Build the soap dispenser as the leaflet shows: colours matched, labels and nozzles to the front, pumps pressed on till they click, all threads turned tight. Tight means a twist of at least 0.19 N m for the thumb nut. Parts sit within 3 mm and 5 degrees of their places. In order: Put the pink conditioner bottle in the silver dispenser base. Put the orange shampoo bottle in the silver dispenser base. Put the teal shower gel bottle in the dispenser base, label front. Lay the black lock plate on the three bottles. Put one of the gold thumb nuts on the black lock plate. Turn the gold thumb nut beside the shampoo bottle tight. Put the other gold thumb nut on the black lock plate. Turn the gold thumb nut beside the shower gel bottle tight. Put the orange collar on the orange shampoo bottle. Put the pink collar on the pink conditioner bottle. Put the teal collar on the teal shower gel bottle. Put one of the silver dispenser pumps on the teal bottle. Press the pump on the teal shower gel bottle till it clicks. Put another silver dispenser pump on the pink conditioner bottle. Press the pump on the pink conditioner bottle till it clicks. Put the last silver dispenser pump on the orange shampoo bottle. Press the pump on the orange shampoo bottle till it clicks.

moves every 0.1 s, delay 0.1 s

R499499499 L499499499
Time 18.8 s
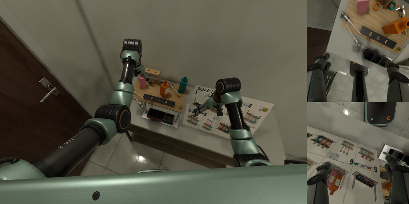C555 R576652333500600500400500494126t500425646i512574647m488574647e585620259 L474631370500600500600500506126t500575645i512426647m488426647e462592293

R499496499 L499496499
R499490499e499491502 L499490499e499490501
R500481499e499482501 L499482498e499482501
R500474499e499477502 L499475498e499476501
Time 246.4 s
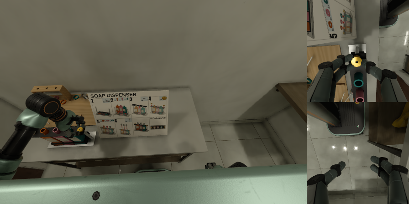C555 R572680254500600500494500600060t500461645i512538646m488538646e601591186 L402643303500600500485500401015t500516645i512481646m488485646e378602230

L500499500500557500500
L500499500500556500500
L500499500500556500500
L500499500500557500500
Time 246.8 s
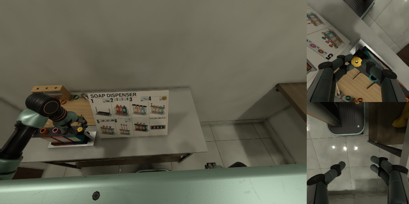C555 R572680254500600500494500600060t500461645i512538646m488538646e601591186 L402643304500600500419500441015t500515645i512481647m488485646e378602230

L500499500500557500500
L500499500500555500500
L500499500500556500500
L501499500500557500500
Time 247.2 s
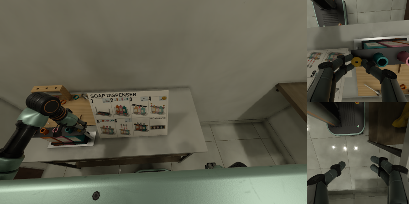C555 R572680254500600500494500600060t500461645i512538646m488538646e601591186 L402643304500600500401501516015t500515645i512481647m488485646e379603231

L501499500500556500500
L501499499500555500500
L501499499501555500500
L501498499501557500500
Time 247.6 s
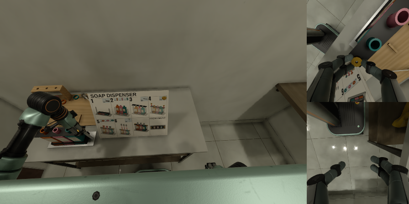C555 R572680254500600500494500600060t500461645i512538646m488538646e601591186 L402644305500600499442501582015t500516645i512481647m488485646e380604231

L501498499500556500500
L500499499500552500500
L500499499500533500500
L500498499501515500500
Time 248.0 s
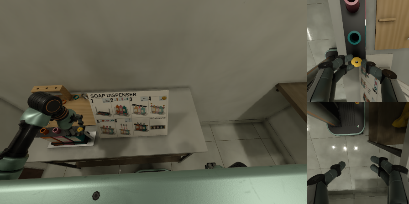C555 R572680254500600500494500600060t500461645i512538646m488538646e601591186 L403644305500600499513501599015t500516645i512481647m488485646e381605232

hold
L499499500500500500500
hold
hold
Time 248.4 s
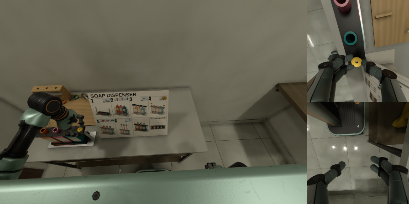C555 R572680254500600500494500600060t500461645i512538646m488538646e601591186 L403644305501600499518500598015t500516645i512481647m488485646e381605231

Lt500491497i500508497m500506498
Lt500497499i500503499m500502499
Lt500501500i500499500m500499500
Lt500502500i500498500m500498500
Lt500503500i500497500m500497500
Lt500504500i500496500m500496500
Lt500505500m500494500
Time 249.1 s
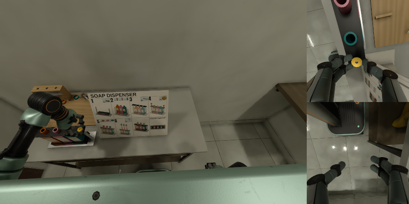C555 R572680254500600500494500600060t500461645i512538646m488538646e601591187 L403643305500600499518500598020t500518645i512479647m488483646e381605232

Li500499500
Lt500503500m500497500
hold
L500499499500496500500
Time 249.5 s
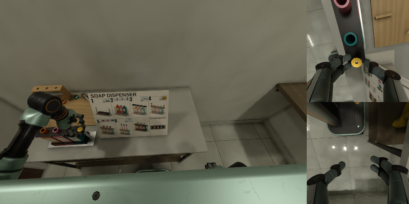C555 R572680254500600500494500600060t500461645i512538646m488538646e601591186 L403643305500600499518500598029t500523645i512476647m488477647e381605232

L500499499500478500500
L499499500500458500500
L499499500500448500500
L498499500500444501500
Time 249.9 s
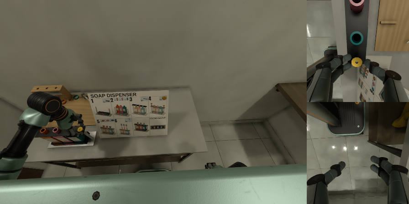C555 R572680254500600500494500600060t500461645i512538646m488538646e601591186 L403643305501600500489501599030t500524645i512477647m488477647e380604231

L498500499500444501500
L499500499500443500500
L499499498500444500500
L499499498500444500500
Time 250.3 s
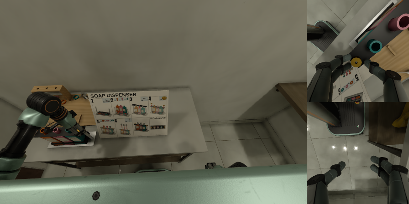C555 R572680254500600500494500600060t500461645i512538646m488538646e601591186 L402643305500600500422500563030t500524645i512477647m488477647e379603231

L499499498500444500500
L500499498500444500500
L500499498500444500500
L500500498500445500500
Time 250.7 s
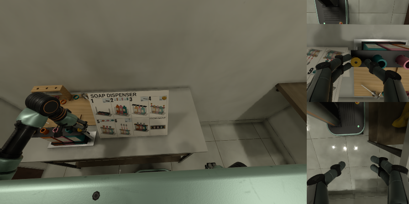C555 R572680254500600500494500600060t500461645i512538646m488538646e601591187 L402643304500600500401500488030t500524645i512477647m488477647e378602230

L500500498500444500500
L501499498500445500500
L501499498500444500500
L501499498499444500500
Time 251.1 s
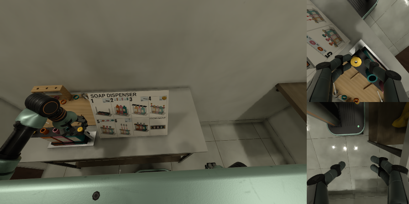C555 R572680254500600500494500600060t500461645i512538646m488538646e601591187 L402643304500600500438500422030t500524645i512477647m488477647e377601230

L502499499499443500500
L502499499500444500500
L502500499500444500500
L502500499500444500500
